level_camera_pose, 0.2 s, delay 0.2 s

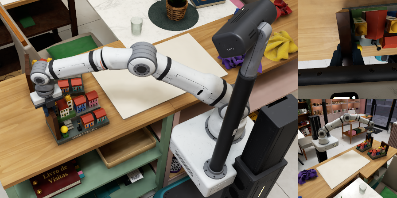R -334 1284 1001, 0 100 0, 86 0 51, 18. Base. Camera 1437, 4 76 64, 100 -5 0
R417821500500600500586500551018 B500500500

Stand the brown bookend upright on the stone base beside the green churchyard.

R416819500500600500586500551000
